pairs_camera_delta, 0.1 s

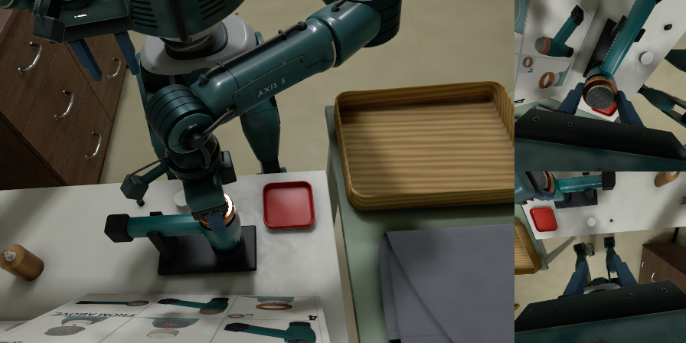R -215 -155 600, 9 55 83, -98 18 -2, 46. L -67 56 622, 10 55 83, -25 -79 56, 58. Base. Camera 710, -9 -55 -83

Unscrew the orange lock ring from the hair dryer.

R: position x=+0 y=+0 z=+0 | L: position x=+0 y=+0 z=+0 rotation rx=+0.2 ry=-1.7 rz=-2.0 grip=-9 | base forward=+0 left=+0 turn_left=+0.0
